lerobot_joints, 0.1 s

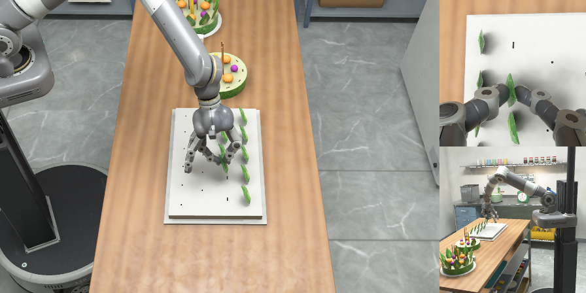R joints 3 56 -53 93 33 43 126, 535 -473 129, 3 -37 -93, -90 39 -19, 3, tips 0 -16 176, 30 95 176, 0 10 178, -30 95 176. Torso joints 868. Base. Camera 183 -1234 1293, 25 55 -80, 92 -40 1
{"j1.pos": 2.7, "j2.pos": 56.0, "j3.pos": -53.3, "j4.pos": 93.0, "j5.pos": 32.8, "j6.pos": 43.3, "j7.pos": 126.1, "grip.pos": 2, "thumb_x.pos": 0.0, "thumb_y.pos": -15.7, "thumb_z.pos": 175.7, "index_x.pos": 30.3, "index_y.pos": 95.0, "index_z.pos": 176.0, "middle_x.pos": 0.0, "middle_y.pos": 10.4, "middle_z.pos": 177.9, "ring_x.pos": -30.3, "ring_y.pos": 94.7, "ring_z.pos": 176.1, "t1.pos": 868.2, "forward.pos": 0.0, "left.pos": 0.0, "turn_left.pos": 0.0}

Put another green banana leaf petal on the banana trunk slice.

{"j1.pos": 2.2, "j2.pos": 51.1, "j3.pos": -52.6, "j4.pos": 94.7, "j5.pos": 29.4, "j6.pos": 43.1, "j7.pos": 123.0, "grip.pos": 0, "thumb_x.pos": 0.0, "thumb_y.pos": -8.1, "thumb_z.pos": 172.9, "index_x.pos": 30.3, "index_y.pos": 94.6, "index_z.pos": 176.1, "middle_x.pos": 0.0, "middle_y.pos": -0.4, "middle_z.pos": 173.2, "ring_x.pos": -30.3, "ring_y.pos": 94.3, "ring_z.pos": 176.3, "t1.pos": 868.4, "forward.pos": 0.0, "left.pos": 0.0, "turn_left.pos": 0.0}
